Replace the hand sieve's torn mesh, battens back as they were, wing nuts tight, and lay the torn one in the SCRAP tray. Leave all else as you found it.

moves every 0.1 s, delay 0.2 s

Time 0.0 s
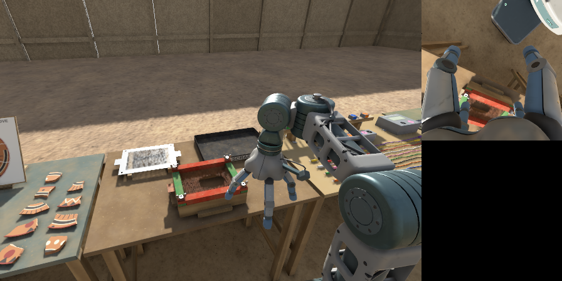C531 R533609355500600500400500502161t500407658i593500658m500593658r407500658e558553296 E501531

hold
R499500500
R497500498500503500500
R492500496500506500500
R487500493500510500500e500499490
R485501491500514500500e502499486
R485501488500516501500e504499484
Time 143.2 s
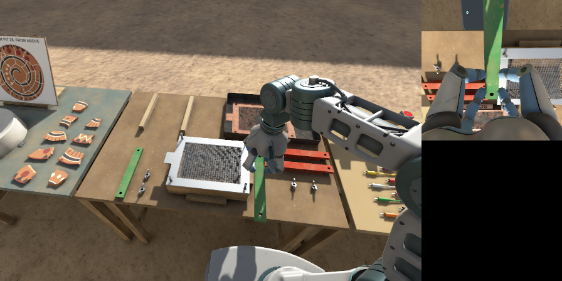C550 R536631339501600500438501578041t500471657i532500657m500531656r470500657e571550278 E509550

hold
hold
hold
R498502515
R494504531
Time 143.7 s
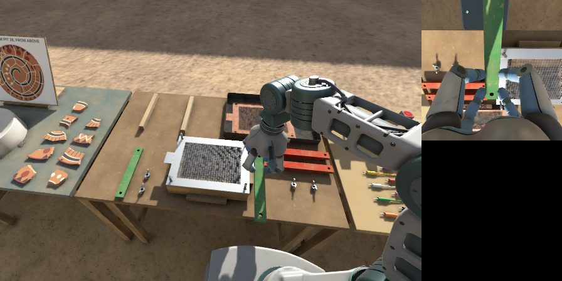C550 R535631339500600500437500578041t500471657i532500657m500531656r470500657e571550278 E509550

R491507545500499500500
R490508550e485519544
R491508548e486521541
R492509542
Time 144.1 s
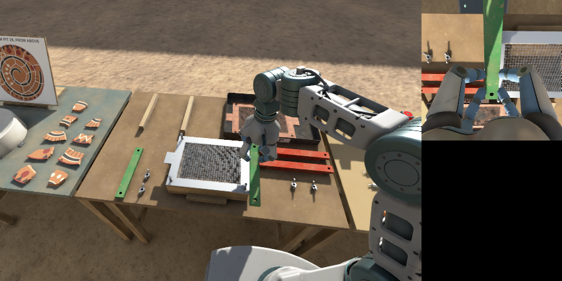C550 R533633352500600500437500578041t500471657i532500657m500531656r470500657e568553288 E509550

R495511527
R497514512
R499512503
R500508500
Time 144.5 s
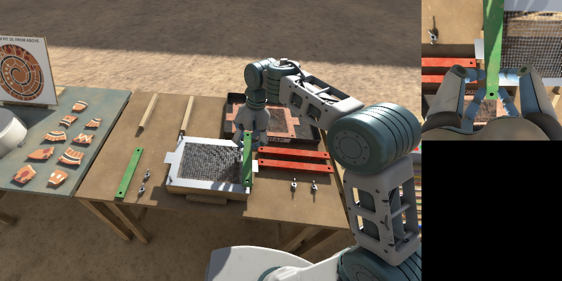C550 R530638367500600499437501578041t500471657i532500657m500531656r470500657e562561303 E509550

R500506500
R500505500
R500504500
hold
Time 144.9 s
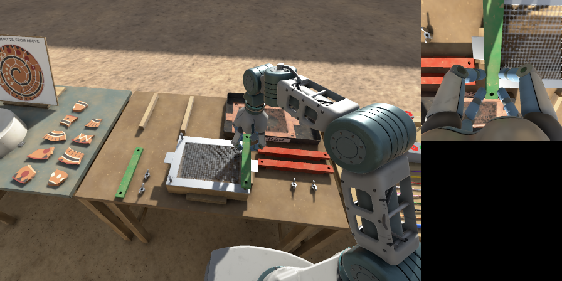C550 R530641368500600500437500577041t500471657i532500657m500531656r470500657e562562305 E509550

hold
hold
R500506500
R500512500
R500515500
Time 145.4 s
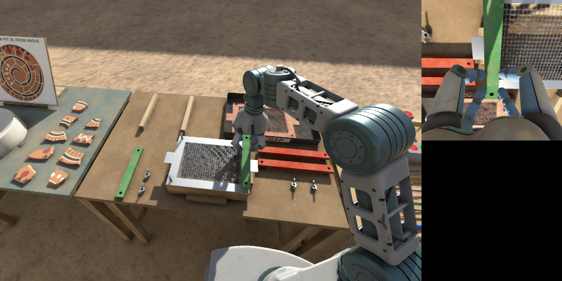C550 R530642368500600500437500577041t500471657i532500657m500531656r470500657e562562305 E509550

R500513500t500510496i485500494m500485494r515500494
R500509500t500503499i495500499m500495499r505500499
Rt500499500i501500500m500501500r499500500
Rt500497500i503500500m500503500r497500500
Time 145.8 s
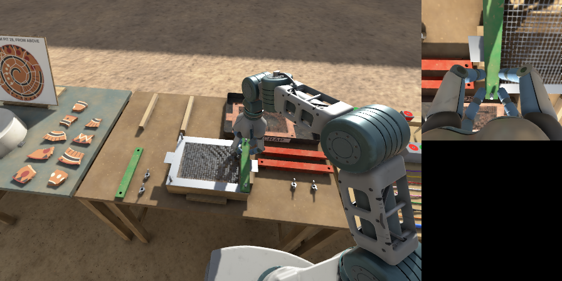C550 R530648368500600500437500577041t500470657i532500657m500531657r469500657e561564306 E509550

Rt500495500i505500500m500505500r495500500
Rt500490500i509500500m500509500r491500500
Rt500490500i509500500m500509500r491500500
Rt500495500i504500500m500504500r495500500
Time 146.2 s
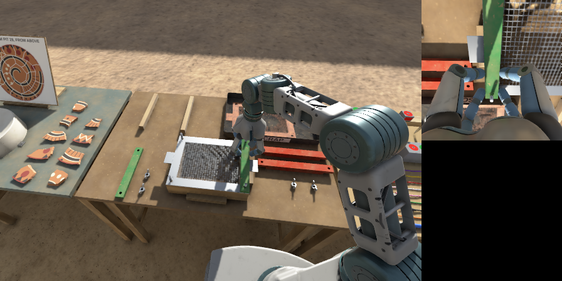C550 R530649368500600500437500577048t500467657i535500657m500534657r466500657e561564306 E509550

R500497500i500500501r499500500
R500483500i498500500
R497468500i501500500m500500501r499500500
R481463497t500504499i494500498m500494499r506500499
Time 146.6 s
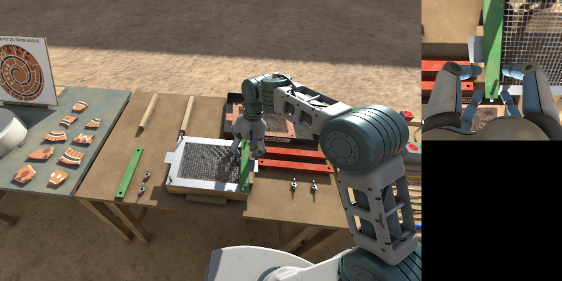C550 R530648368500600500437500577063t500459657i541500657m500541657r459500657e561563305 E509550

R463467495t500500501i499500500m500499500r500500501
R449480494t500505499i491500498m500492498r508500498e476504508
R442493493t500500501i501500501m500502501r499500501
R439500491
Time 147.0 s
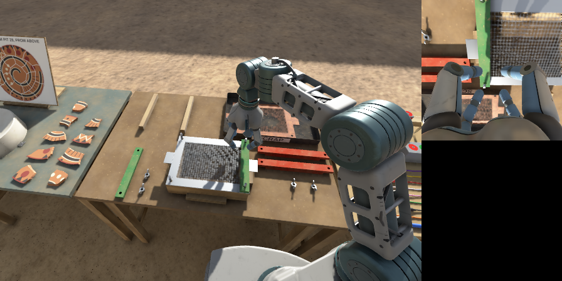C550 R522635367500600500437500577058t500461657i539500657m500538657r461500657e559560305 E509550

R438501492r497500501
R438501492t500499500m500502500
R439500492
R439500492e460514513
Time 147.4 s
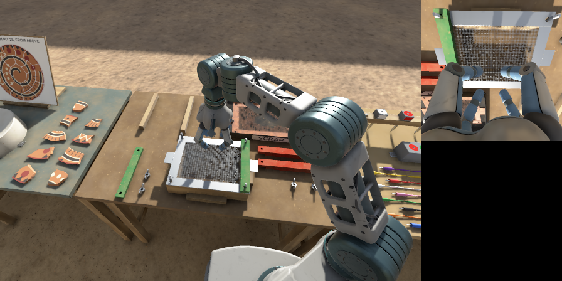C550 R494633363500600500437500578059t500461658i539500657m500539658r461500658e541564312 E509550

R439500492e457517513
R439501492e454513511
R439501492e453505510
R438500492e450501508
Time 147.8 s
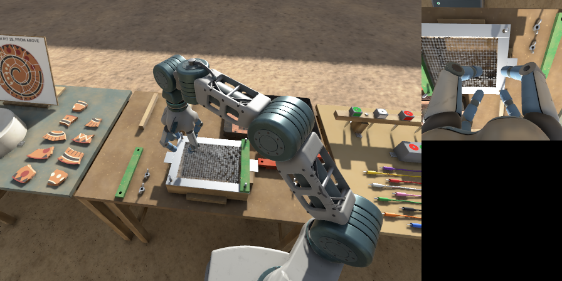C550 R468632359501600500437501578060t500461658i539500657m500540657r461500658e523570317 E509550

R438500492e448501505
R438501491e446502501
R440503491e445503498
R447513492e452509497
